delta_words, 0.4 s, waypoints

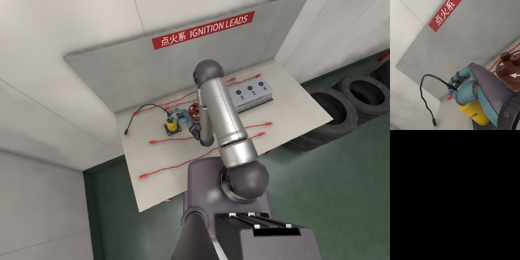R -132 690 417, -99 5 11, 10 -12 99, 7, tips 17 34 123, 25 56 127, 6 55 125, -10 43 57, -22 42 52. Base. Camera 836, 0 90 43, 100 0 0

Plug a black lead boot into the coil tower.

R down 15 near 3 tipaway 7 tipright 1 close 7t508551463i490466480m497472481r500500500l500500500 B500500500
